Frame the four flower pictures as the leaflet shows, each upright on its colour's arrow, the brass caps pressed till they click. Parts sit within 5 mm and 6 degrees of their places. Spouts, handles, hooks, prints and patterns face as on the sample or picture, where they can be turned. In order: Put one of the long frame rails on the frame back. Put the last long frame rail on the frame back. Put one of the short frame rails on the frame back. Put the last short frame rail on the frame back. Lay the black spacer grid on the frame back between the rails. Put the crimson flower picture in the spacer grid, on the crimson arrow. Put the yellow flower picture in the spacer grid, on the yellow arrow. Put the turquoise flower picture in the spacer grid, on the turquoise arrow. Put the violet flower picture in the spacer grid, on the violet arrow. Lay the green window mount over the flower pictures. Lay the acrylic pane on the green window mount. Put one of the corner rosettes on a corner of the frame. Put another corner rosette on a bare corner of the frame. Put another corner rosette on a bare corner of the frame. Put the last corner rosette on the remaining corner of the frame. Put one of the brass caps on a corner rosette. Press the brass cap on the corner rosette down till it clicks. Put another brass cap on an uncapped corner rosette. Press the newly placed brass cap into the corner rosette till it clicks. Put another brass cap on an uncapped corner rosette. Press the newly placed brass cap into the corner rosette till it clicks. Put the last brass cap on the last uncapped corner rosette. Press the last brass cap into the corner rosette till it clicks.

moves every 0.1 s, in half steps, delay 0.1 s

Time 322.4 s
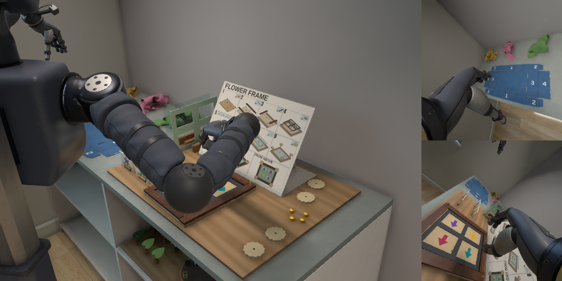C526 R496628509490591540442462572048t515515625i523578626m506578625r490540566l479539560e487591403 L351572612500600500482500402096t515512623i521394624m504394625r487393622l472396602e284564555

R500498500
hold
hold
L502498500
B500500498
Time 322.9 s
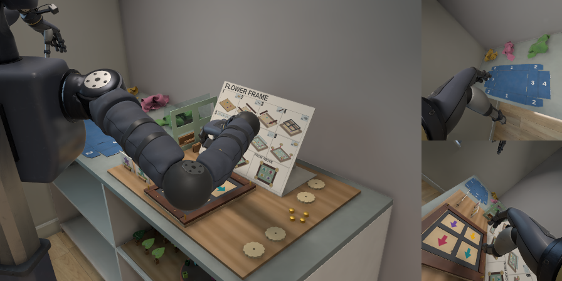C526 R497628509490591540442462572048t515515625i523578626m506578625r490540566l479539560e487591403 L351572612500600500482500402096t515512623i521394624m504394625r487393622l472396602e284564555

B500500491
B500500478
B500500464
R502500498 L504498499 B500500452
